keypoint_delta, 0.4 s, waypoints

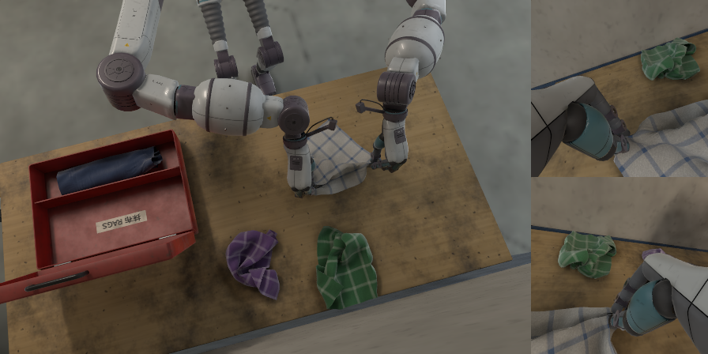R 90 1144 326, 25 97 -5, -22 0 -98, 0, tips 21 50 154, 29 68 155, 6 63 155. L 298 1147 395, -19 98 -8, -43 0 90, 0, tips 22 -47 154, 31 -63 155, 6 -62 154. Base. Camera 2020, -3 96 29, 100 4 0

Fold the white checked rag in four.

R532527470502499503500499494t504532485i500479490m500489494 L532526470501500499502500499t503465485i497523490m500509495 B500500500
